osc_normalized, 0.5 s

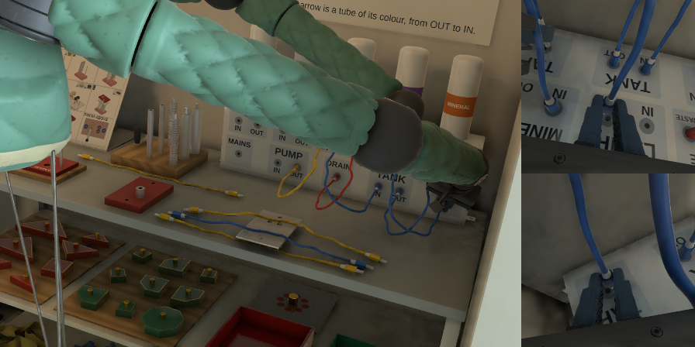R 1059 -204 902, 39 54 -74, -58 78 26, 13. L 993 -116 994, 53 36 -77, -57 82 0, 13. Base. Camera -172 -1197 1535, 53 77 -37, 84 -53 9

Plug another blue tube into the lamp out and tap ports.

[0.054, 0.002, 0.013, -0.021, 0.023, 0.014, 1.00, 0.015, 0.061, 0.021, 0.000, 0.000, 0.000, 1.00, 0.000, 0.000, 0.000]
